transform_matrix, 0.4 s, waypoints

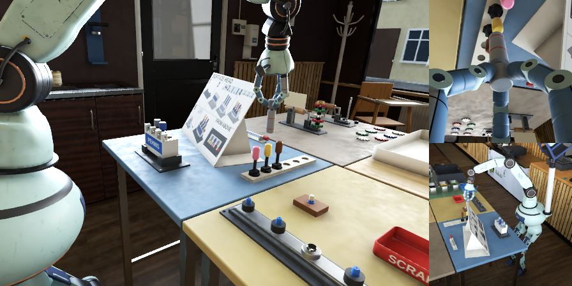R 539 -211 235, 21 12 -97, 28 94 18, 17, tips 0 -15 145, 13 8 145, -16 10 145. Base. Camera -114 -675 378, 65 69 -33, 74 -67 4
matrix: -0.936 0.279 0.214 0.539 0.309 0.943 0.120 -0.211 -0.169 0.178 -0.969 0.235; gripper: 0.017; thumb: 0.000 -0.015 0.145; index: 0.013 0.008 0.145; middle: -0.016 0.010 0.145
base: 0.000 0.000 0.000

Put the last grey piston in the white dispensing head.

matrix: -0.985 -0.112 0.135 0.406 -0.087 0.980 0.178 -0.113 -0.152 0.163 -0.975 0.229; gripper: 0.028; thumb: 0.000 0.014 0.124; index: -0.024 -0.014 0.110; middle: 0.021 -0.012 0.112
